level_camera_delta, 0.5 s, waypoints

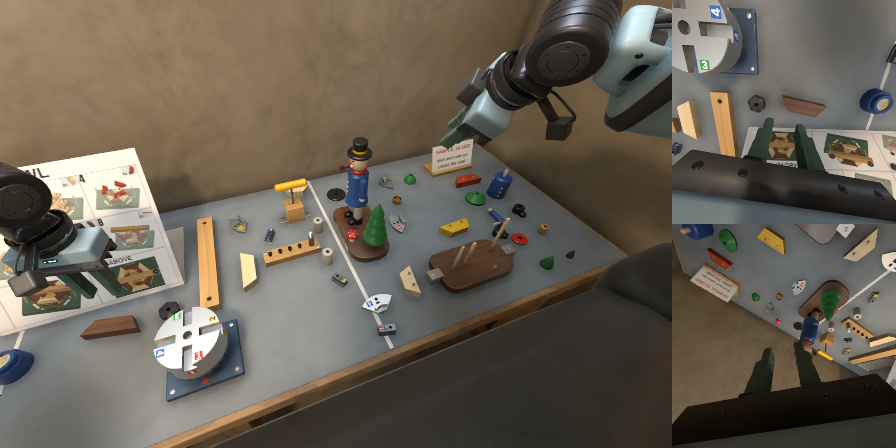R 199 251 466, -21 81 55, -46 41 -79, 28. L -398 436 275, 1 100 0, -99 1 -16, 30. Base. Head -20 45. Camera 572, 0 71 70, 100 0 0

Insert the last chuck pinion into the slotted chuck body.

R500500500500500500501 L397500498500458501500 B500500500 E501500
